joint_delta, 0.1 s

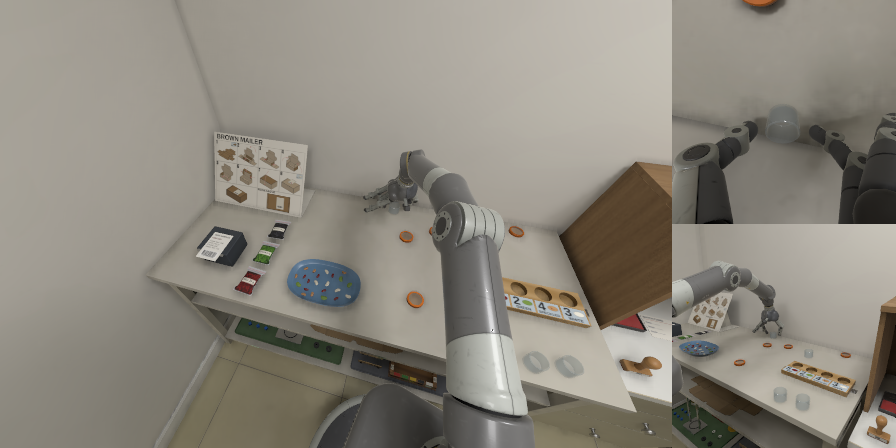R joints -19 66 14 46 -30 59 -105, 821 352 42, 29 16 -95, -48 87 0, 70, tips 0 -48 176, 30 123 158, 0 45 178, -30 123 158. Torso joints 695. Base. Camera 10 195 764, 60 33 -73, 48 -88 0

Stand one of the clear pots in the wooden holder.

R499505500492499504498490t500504500i500501499m500496500r500501499 B500500500
